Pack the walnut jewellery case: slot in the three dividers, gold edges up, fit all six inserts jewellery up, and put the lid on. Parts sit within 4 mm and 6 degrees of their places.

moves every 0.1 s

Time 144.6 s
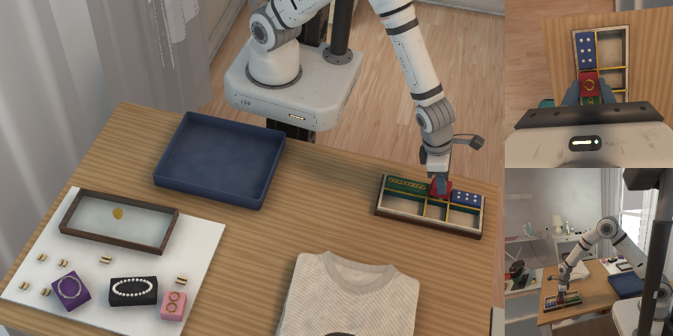C549 R615802500527596492471500404036e554678553

R501505500500500503500
R501505500
R501503500
R501502500
R501502500500500498500
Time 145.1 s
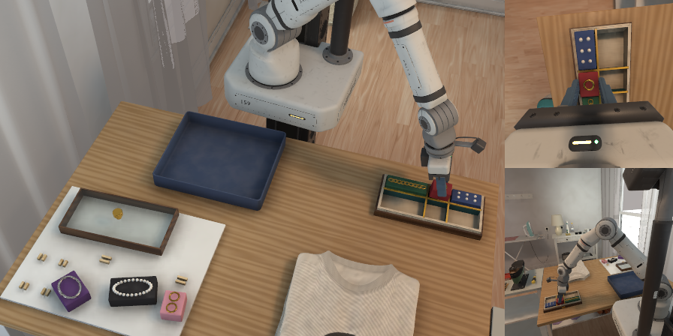C549 R616804500525596492471499404036e556680553

R500503500499500496500
R499504500499500495500
R499505500499500495500
R499505500499500496500
R499505500
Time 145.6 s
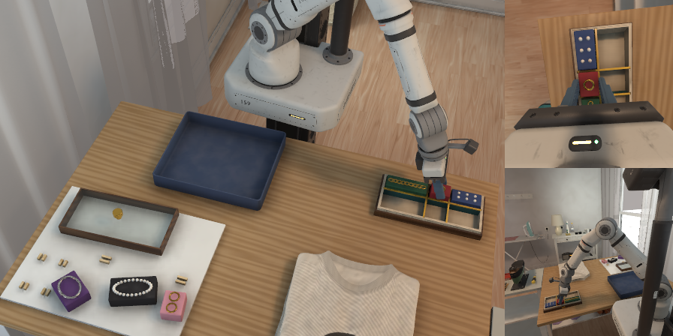C549 R615806500532594490471500404036e555680552

R499506501
R500506501
R500505500
hold
hold
